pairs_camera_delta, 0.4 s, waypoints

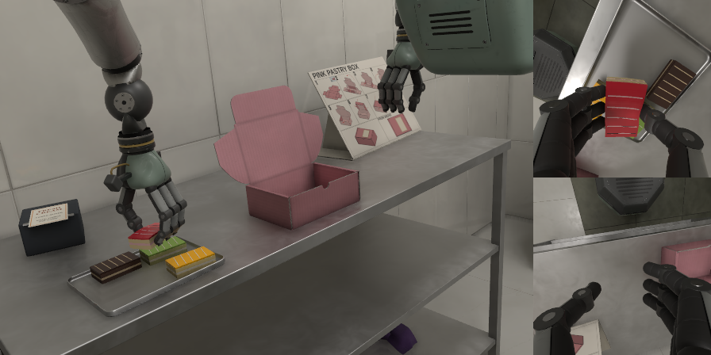R 329 -175 1209, -4 98 19, -79 8 -60, 53, tips 0 -36 145, 23 35 147, 0 35 146, -23 34 147. L -203 94 892, 10 95 29, -92 -2 39, 38, tips 0 28 145, 23 -27 147, 0 -28 146, -23 -27 146. Base. Camera 1214, -10 -95 -29

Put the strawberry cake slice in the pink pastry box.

R: position x=+0 y=+0 z=+0 rotation rx=+0.0 ry=+0.0 rz=+0.1 grip=+1 thumb thumb_x=+0 thumb_y=+0 thumb_z=+0 index index_x=+0 index_y=+1 index_z=+0 middle middle_x=+0 middle_y=+0 middle_z=+0 ring ring_x=+0 ring_y=+0 ring_z=+0 | L: position x=+64 y=-45 z=+51 rotation rx=+0.5 ry=+5.8 rz=+1.9 grip=-3 thumb thumb_x=+0 thumb_y=-2 thumb_z=-1 index index_x=+0 index_y=+2 index_z=+0 middle middle_x=+0 middle_y=+2 middle_z=+0 ring ring_x=+0 ring_y=+1 ring_z=+0 | base forward=+0 left=-1 turn_left=+0.0
